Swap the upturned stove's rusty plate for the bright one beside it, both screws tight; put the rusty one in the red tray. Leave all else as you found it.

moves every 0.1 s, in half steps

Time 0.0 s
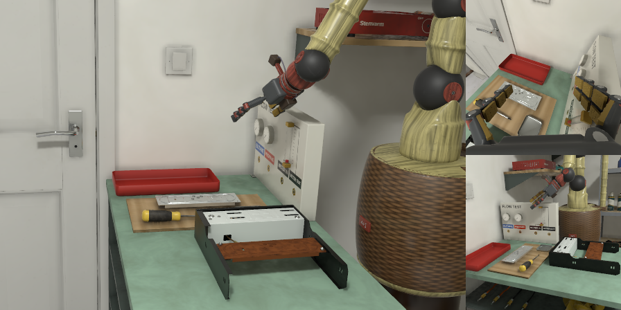C516 R519587652453560564577491564132e609460627

R502498501
R500492502
R500480502e496486499
R503464503e496468499
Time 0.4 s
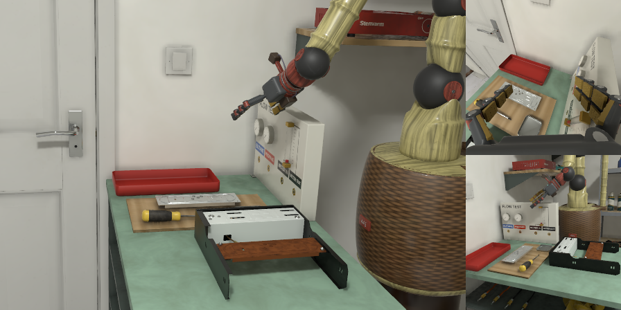C516 R519585652453560565577491564132e609459627

R503450503e498456499
R502446501e500454500
R500448502e498456500
R500452502e496458499
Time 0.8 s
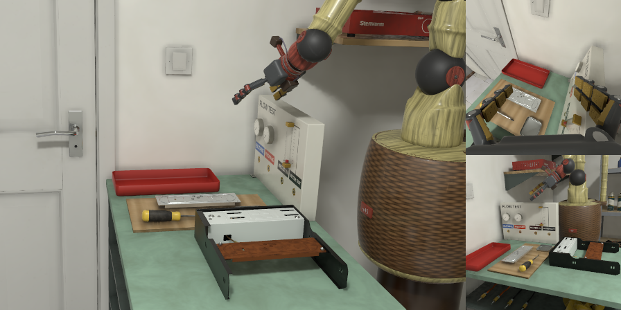C516 R519574652453560564577491564132e610449627

R501458504e493460497
R502458501e493462497
R502456501e496460499
R502458501e493460497
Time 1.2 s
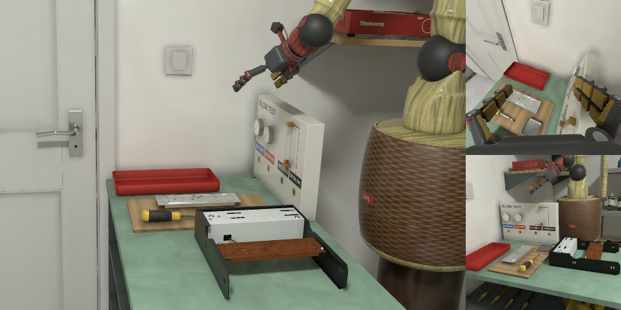C516 R519565652453560564577491564132e610440627

R503468503e485464495
R503484503e483478496
Re489496496
hold
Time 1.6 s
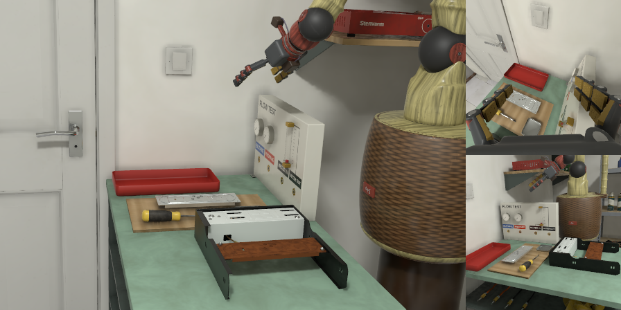C516 R519563652453561565577491564132e608435627

hold
hold
R502482501498500500500
R502468501496504501500
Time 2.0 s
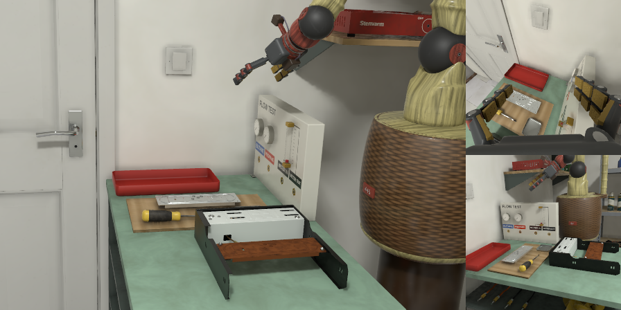C516 R519561652453561564577492564132e610435627

R505450497490510500500
R508442492482516500500
R511444485470526503500
R513456478462534505500
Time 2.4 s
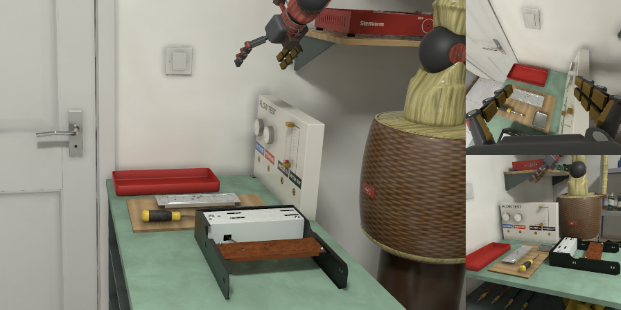C516 R521550649461570560585503552132e619430630

R512474473460538505500
R512492473460540505500
R510510473460540505500
R510518471461540507500
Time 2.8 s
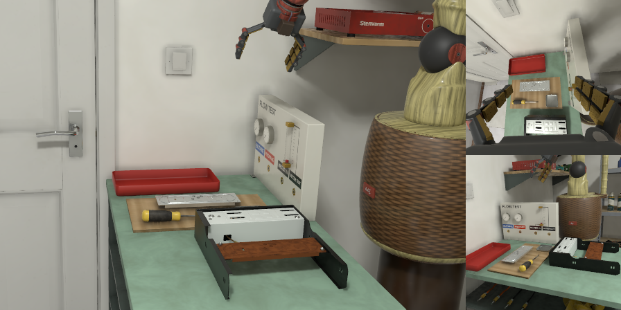C516 R523550643473584547596518523132e622428632

R510526471463542509500
R510530471463542509500
R507538470463542509500
R505542470465542508500
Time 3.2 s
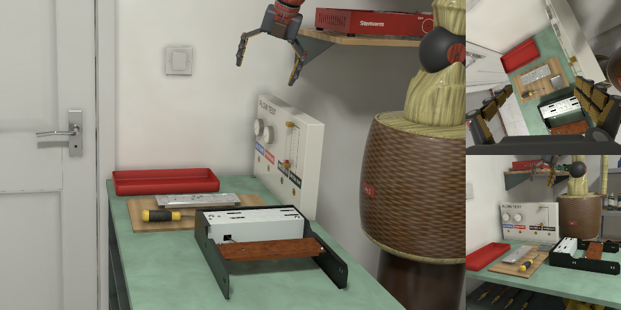C516 R524557636479593531596526487132e620428633

R505546470465542510500
R503548470466542512500
R504550472466544512500
R502550473468544512500
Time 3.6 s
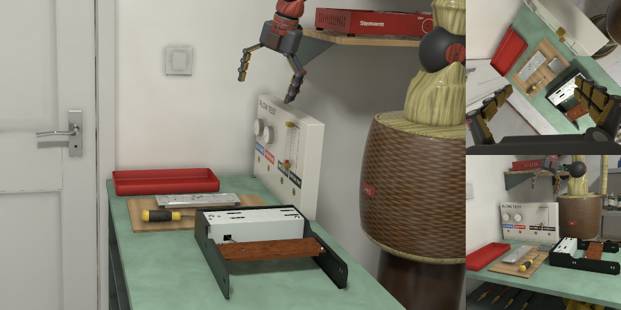C516 R524568630479597515583526451132e616430633

R500552473468544512500
R498554474468544514500
R498556474470546513500
R498554476470546513500
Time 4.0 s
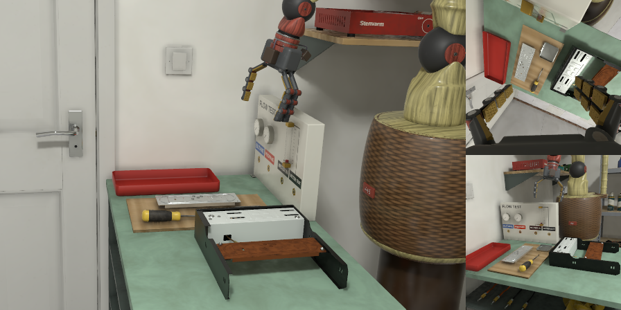C516 R523578624474596503563520425132e610433633

R496554476472546513500
R497554478473544515500
R497552478475544514500
R498546482477540514500
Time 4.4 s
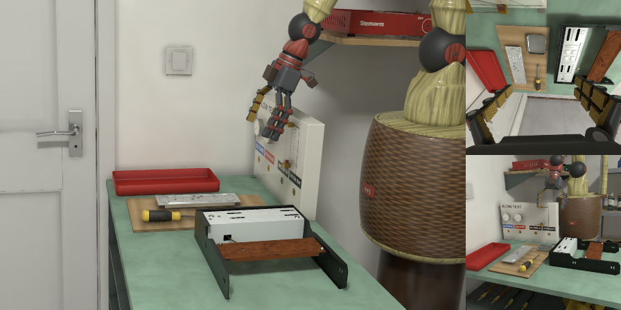C516 R522590620464593495533508406132e603437632

R499534486482530510500
R500522492487520507500
R501508496493510504500
Re528526504
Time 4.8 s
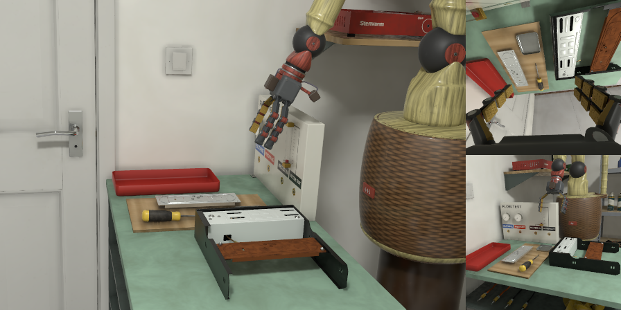C516 R521595618458591493516500401132e600441631

Re528522504
Re526522504
Re526522504
R502498501
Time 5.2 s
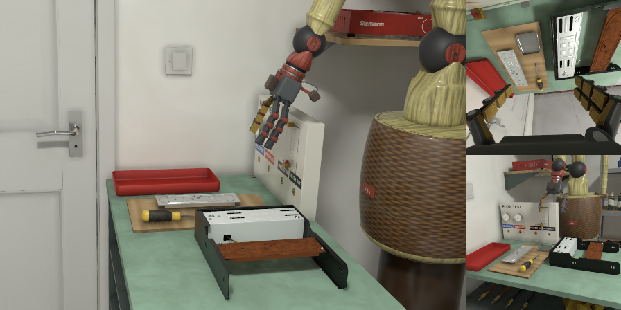C516 R521595617458591493516500401132e600441631

R502498501
hold
hold
hold
hold
